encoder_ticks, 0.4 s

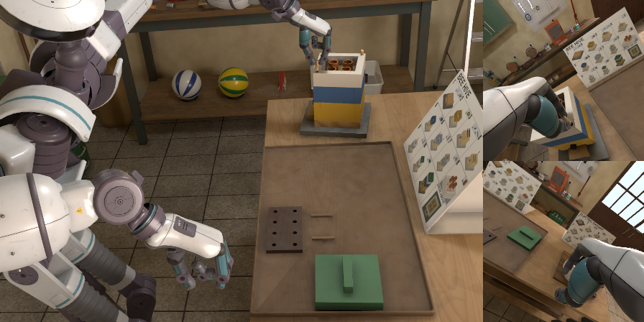R joints 88 122 -63 141 81 -53 37, 396 -499 281, -1 0 -100, 99 -13 -1, 21, tips 21 29 153, 23 86 155, 9 55 93. L joints 140 71 -118 105 79 -53 33, 741 416 267, 2 0 -100, -99 10 -2, 0, tips 21 -46 153, 24 -71 155, 8 -55 79. Torso joints 488. Base. Camera 516 -1236 1054, -3 82 -57, 99 -4 -10
3049,3433,1332,3655,2973,1440,2470,21,21,29,153,23,86,155,9,55,93,3642,2852,708,3242,2943,1440,2427,0,21,-46,153,24,-71,155,8,-55,79,488,0,0,2048

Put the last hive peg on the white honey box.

3049,3434,1332,3655,2973,1440,2470,21,21,29,153,23,86,155,9,55,93,3636,2865,710,3254,2926,1461,2437,0,22,-56,150,26,-61,151,8,-55,79,488,0,0,2048
